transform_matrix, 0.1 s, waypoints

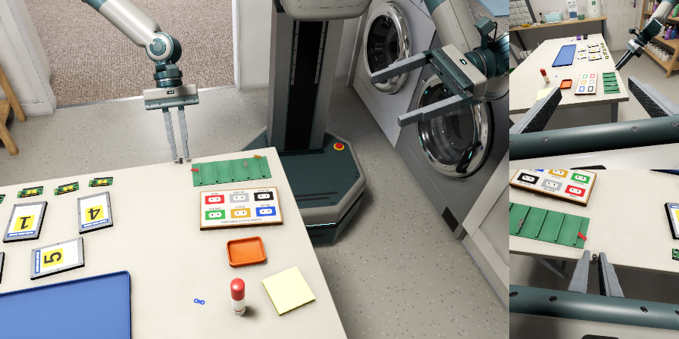R 474 -445 19, 64 6 -77, 10 -100 0, 17. L 579 7 232, 7 -95 -31, -100 -9 4, 128. Camera 1232 -356 736, -69 9 -72, 12 99 1
right matrix: 0.765 0.098 0.637 0.474 0.074 -0.995 0.064 -0.445 0.640 -0.002 -0.768 0.019; gripper: 0.017
left matrix: 0.066 -0.995 0.074 0.579 -0.302 -0.091 -0.949 0.007 0.951 0.040 -0.307 0.232; gripper: 0.128

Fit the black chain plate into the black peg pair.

right matrix: 0.769 0.089 0.633 0.474 0.069 -0.996 0.057 -0.445 0.635 -0.001 -0.772 0.029
left matrix: 0.065 -0.995 0.074 0.579 -0.301 -0.091 -0.949 0.007 0.951 0.039 -0.306 0.232
